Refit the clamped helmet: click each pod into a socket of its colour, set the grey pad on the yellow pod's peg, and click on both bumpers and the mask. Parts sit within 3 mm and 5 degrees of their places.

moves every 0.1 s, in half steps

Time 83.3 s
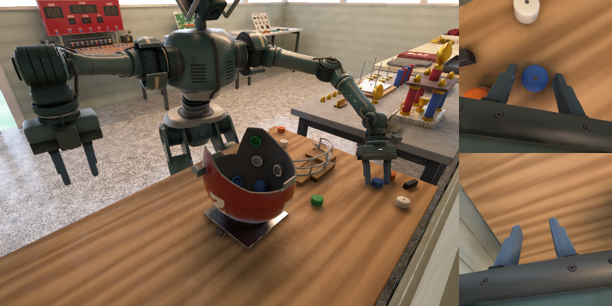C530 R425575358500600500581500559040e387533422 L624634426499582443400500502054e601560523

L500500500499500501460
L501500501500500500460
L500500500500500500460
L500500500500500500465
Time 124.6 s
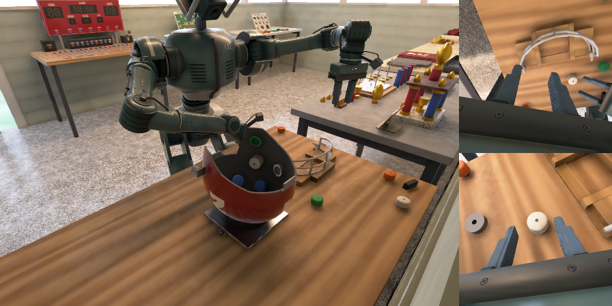C530 R536623470567564537548500412054e439562412 L593574460500600500405500469040e603532533

hold
hold
hold
R510510501e517496503
R521522507501500501500e533498507
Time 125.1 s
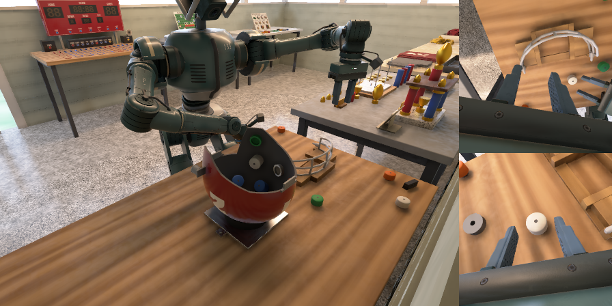C530 R538625470567564537548500412054e440562412 L593574460500600500405500469040e603532533

R526530511e538504509
R521530512e534508511
R519526510e528512511
R514520508
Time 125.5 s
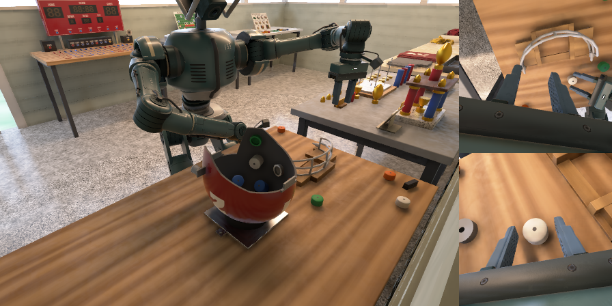C530 R543631473567564537548501412054e448564415 L593574460500600500405500469040e603532533

R509512506
hold
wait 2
R500500500500500500460
R500500500500500500460
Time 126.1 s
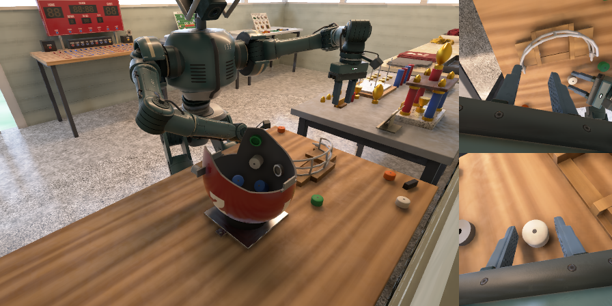C530 R543632473567564537548501412052e449565415 L593574460500600500405500469040e603532533

R500500500500500500460
R500500500500500500460
R500500500500500500465
hold
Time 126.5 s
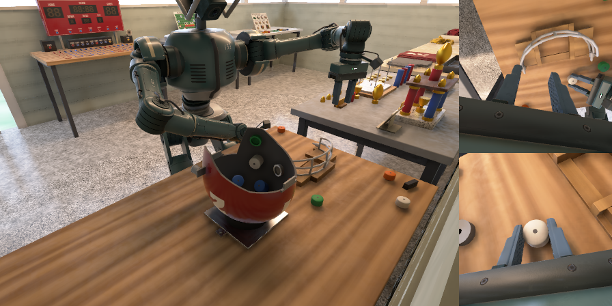C530 R543632473567564537548501412034e449565415 L593574460500600500405500469040e603532533

hold
hold
R500476497503506503500
R500448492509514506500
R502418474521528510500
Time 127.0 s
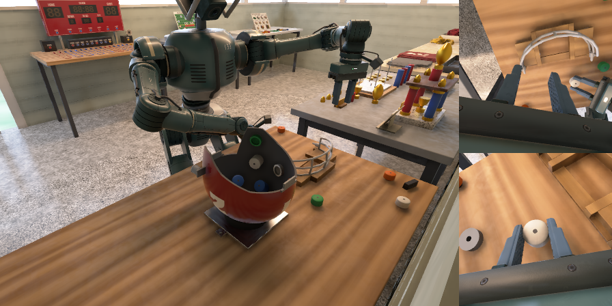C530 R543624472568565535541507409034e447563414 L593574460500600500405500469040e603532533

R502398458531542514500
R502392443536550515500
R502394435537552514500
R500396425536552512500
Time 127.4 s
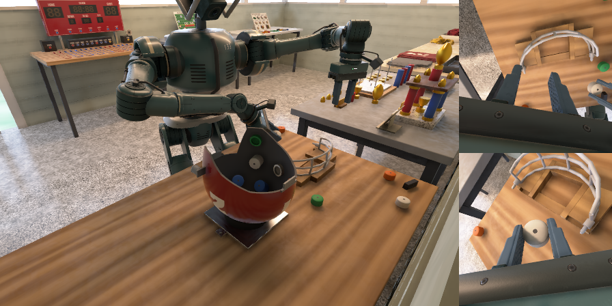C530 R544600459572564526503535406034e439554411 L593574460500600500405500469040e603532533

R499402418534554511500e463450492
R498408410536554509500e463456495 Le500500500
R497418405534554508500
R493426398535556506500
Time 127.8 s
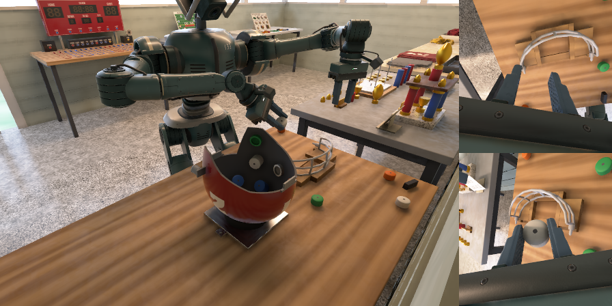C530 R543583441575564514468554422034e430545410 L593574460500600500405500469040e603532533

R488434391538560506500
R481450387543560505500
R474468386545562505500
R466496397545560508500e473492502
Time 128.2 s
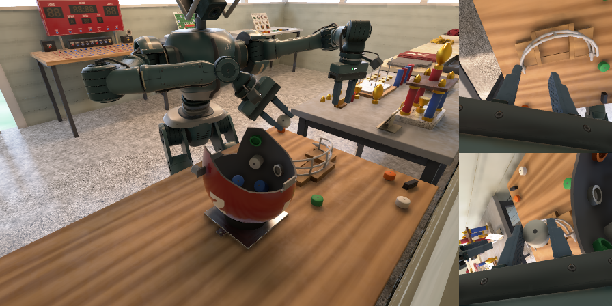C530 R538571414575567499436572472034e423541410 L593574460500600500405500469040e603532533

R462522413547556509500
R461550431550552509500
R462572450551550510500
R468586469553550512500
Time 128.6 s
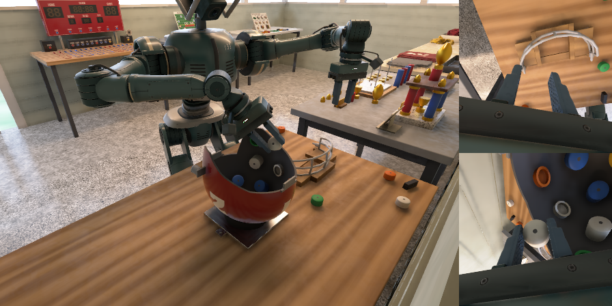C530 R531581401569573497429568521034e418545410 L593574460500600500405500468040e603532533

R476594485554548510500
R486594497555548512500
R494582506554546510500
R499556510543538508500e511516500
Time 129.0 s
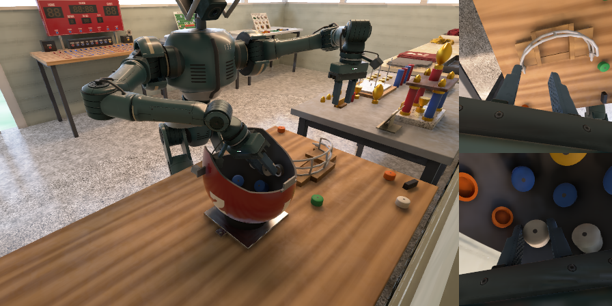C530 R527602400562578506443539573034e419553410 L593574460500600500405500468040e603532533

R502532507528526505500
R501512504514512503500
hold
hold
hold
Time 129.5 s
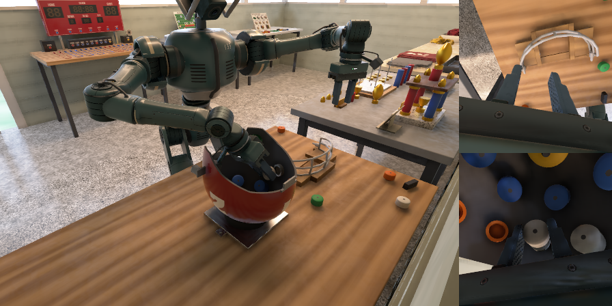C530 R527605400561579509449531581034e420554410 L593574460500600500405500469040e603532533

hold
R506498503
R511498505
R513500507501498499500
R510502507
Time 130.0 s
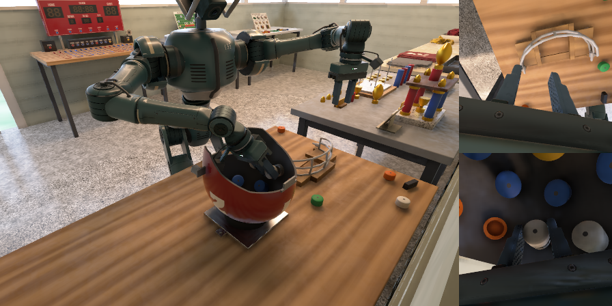C530 R529604401561579509449531580034e422554410 L593574460500600500405500468040e603532533

R510502507
R511500505
R513500507
R513500507
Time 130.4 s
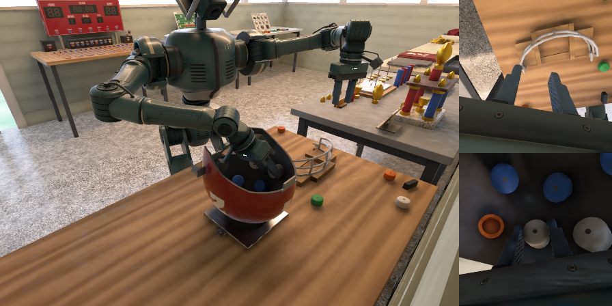C530 R532605403561578510449531580034e424554410 L593574460500600500405500468040e603532533

R514500508
R519500512
R524502515
R530502518
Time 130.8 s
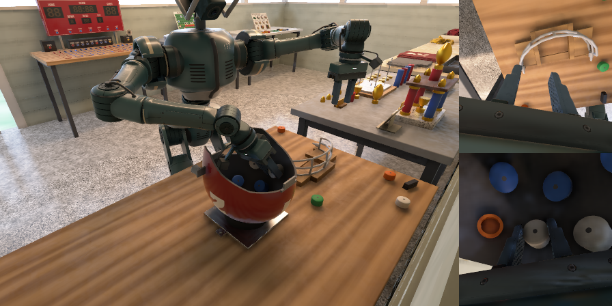C530 R532605403561579509449530580034e425554410 L593574460500600500405501469040e603532533

hold
hold
hold
R521500512
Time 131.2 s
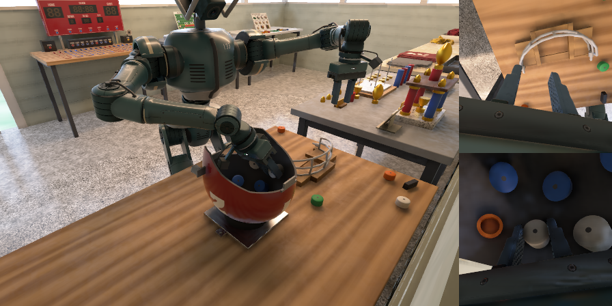C530 R532605403560579509449530580034e425554410 L592574460501600500405501469040e603532533

R514500508
R506500503
R500498500500500497500
R499498499
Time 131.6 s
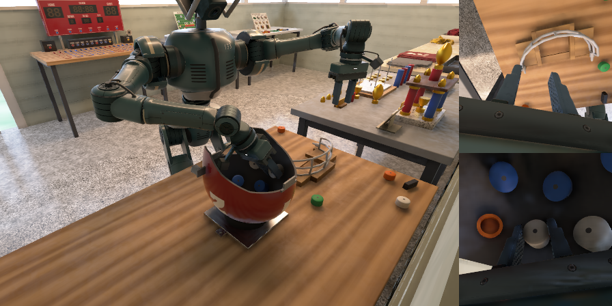C530 R532605403561579509449530580034e424554410 L593574460500600500405500468040e603532533

hold
hold
R500500500500500500510
R500500500500500500507
R500500500
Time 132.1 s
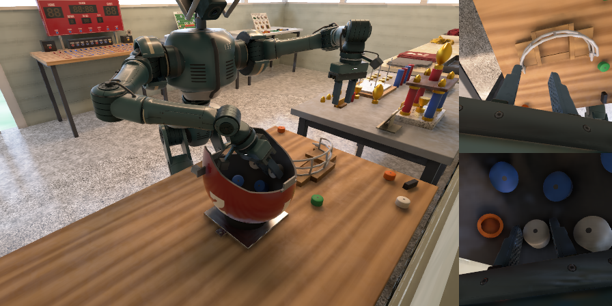C530 R532605403561579509449531580041e424554410 L593574460500600500405500468040e603532533

hold
hold
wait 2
R486500492 L513514493497490494514
R470496482501502501500 L527530481494478489500
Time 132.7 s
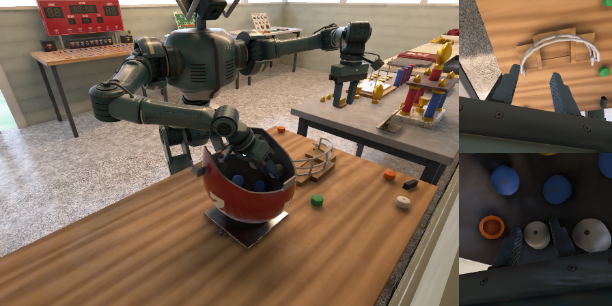C530 R530605402561579509449530580041e423554410 L595576459503600499407503463049e603532533

R460484475504512507500 L542552471490466482500
R454470472510522513500 L556568462485456475500
R441446468514534520500 L564576459481448471500e500514483
R431424462517542522500 L567578459480446469500
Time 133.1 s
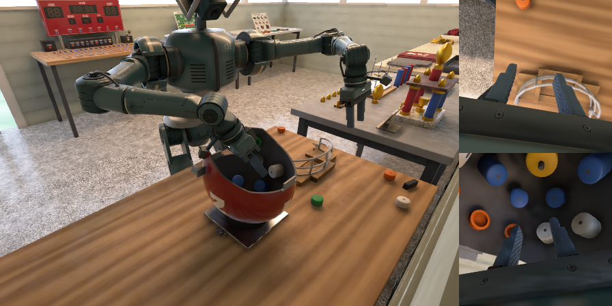C530 R518595395553585504463518591041e417548410 L607591450524597492427513433054e603536530

R424414460519544521500e465438508 L569578461480446469500
R420416459517544520500 L569582461478446468500
R413420458516546518500 L569584463477446466500
R407430458514544517500 L567580468474448466500
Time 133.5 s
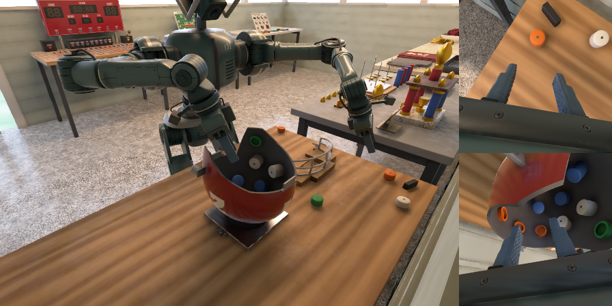C530 R500577386541591500495502600041e408537412 L622609442550586492463513408054e602542521

R399444455514544517500 L567578473474450466500
R396464455514544517500 L562572479475454468500
R390480455513542518500 L546554486480464475500
R380492454512542520500e461486518 L530536492486476483500
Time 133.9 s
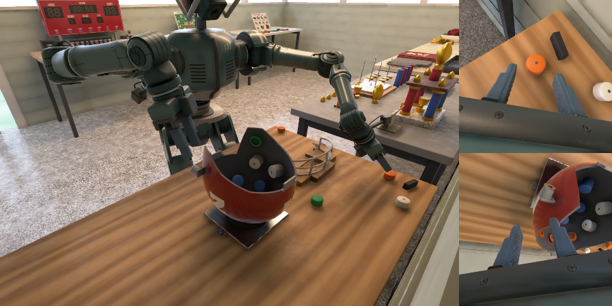C530 R476570376528596498528494596041e399532416 L634623438569573497494502400054e598552510

R379502455509542520500 L514516497493488490500
R378506454509542520500
R380512457509540520500
R379514458506540520500
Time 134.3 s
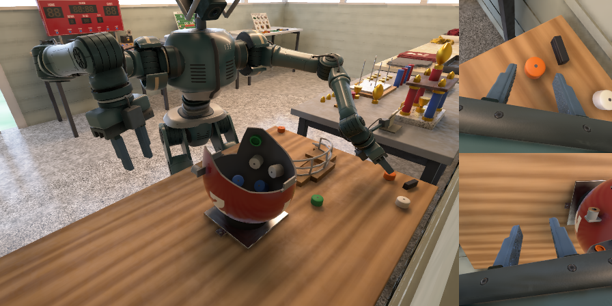C530 R449572366513599498558494581041e391532420 L635624438571571498498500400054e597554508

R382514461506540520500
R390514464505538518500
R413512472503528514500
R445508483503518508500
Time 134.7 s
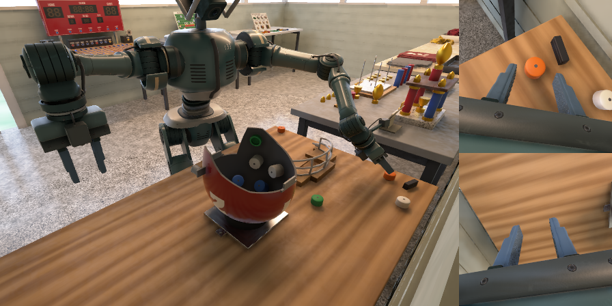C530 R427575359502600500577499564041e387533422 L635624438571571498498500400054e597554508

R472504492502510507500
hold
R501500499500500500500
hold
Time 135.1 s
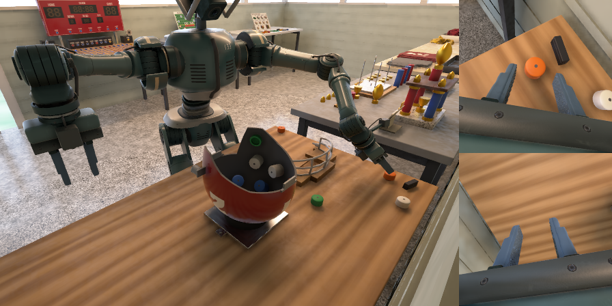C530 R425575358500600500579500562041e387534421 L635624438571571498498500400054e597554508

hold
R500500500 L511512500
L521524498
L524532498
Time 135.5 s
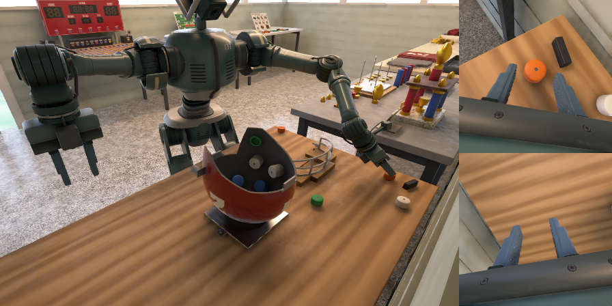C530 R425575358500600500578500562041e387534421 L638628438571571498498500400054e596556507

L524532498
L523528500
L517522500
L508512500
